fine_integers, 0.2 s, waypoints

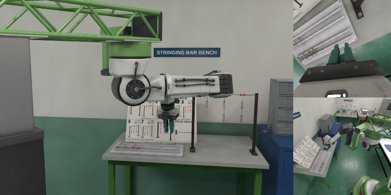R 792 228 952, 20 8 -98, 34 -94 -1, 18. Base. Camera -325 -743 1337, 69 71 -14, 71 -70 0
79226,22751,95187,-30314,-5289,-3332,1843,0,0,0

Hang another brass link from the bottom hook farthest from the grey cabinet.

77056,25908,94275,-30571,-6149,-842,1843,0,0,2
